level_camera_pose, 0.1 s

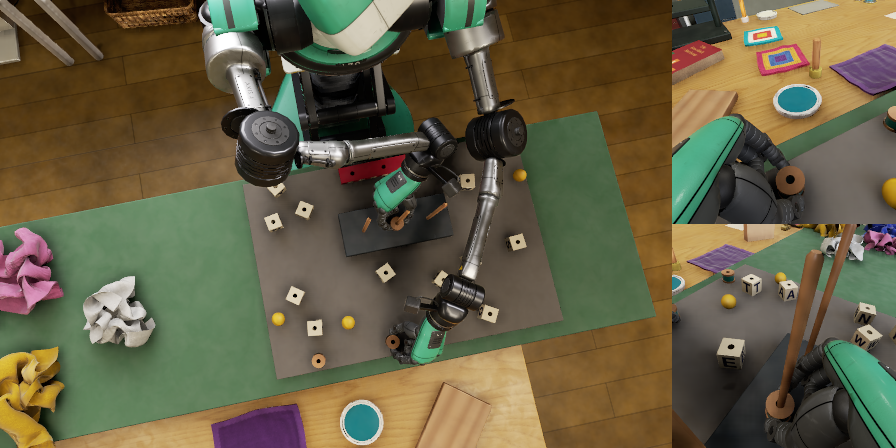R 134 1011 143, 18 88 -45, -93 1 -36, 13, tips 15 27 124, 16 66 125, 6 45 63, -10 42 56, -22 41 51. L 128 1040 -116, -51 86 -2, -3 1 100, 13, tips 15 -26 124, 15 -64 125, 6 -44 64, -10 -41 57, -22 -41 51. Base. Camera 1865, 0 99 14, 100 0 0
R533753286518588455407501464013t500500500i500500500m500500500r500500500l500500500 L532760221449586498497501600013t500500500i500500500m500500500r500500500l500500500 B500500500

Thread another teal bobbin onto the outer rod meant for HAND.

R533754286518588455407501464000t503511497i501491498l501499500 L532760221449586498497501600000t500489497i501510497m500499499
